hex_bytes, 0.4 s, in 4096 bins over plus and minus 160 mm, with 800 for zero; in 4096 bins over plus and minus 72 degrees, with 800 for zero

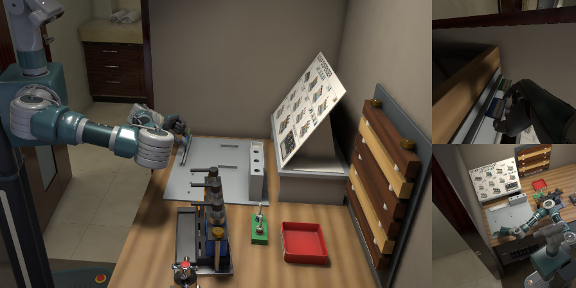R -102 692 1323, 77 64 -6, 8 0 100, 30, tips 15 15 124, 15 76 125, 6 44 67, -10 41 60, -22 41 54. Base. Camera 750, 1 47 88, 100 -2 0

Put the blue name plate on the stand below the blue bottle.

7167E8754800800800D73800800800800800800800800800800800800800800800800800800
